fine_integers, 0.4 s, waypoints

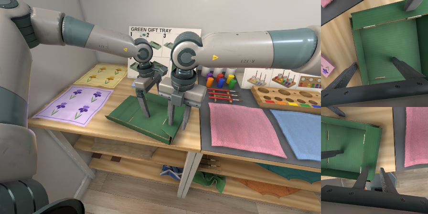R 458 83 75, 1 0 -100, -10 -99 0, 38. L 580 222 20, 4 -14 -99, -99 13 -6, 127. Base. Head 20 42. Camera 132 29 450, 70 25 -67, 34 -94 0
45803,8256,7512,-31331,1606,-100,3839,58041,22228,2013,20166,-23199,2120,12658,0,0,0,3492,7336

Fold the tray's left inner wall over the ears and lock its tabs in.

45769,7179,8912,-31308,1615,-118,3850,58027,22218,852,20281,-23327,2669,12771,11,53,2,3485,7321
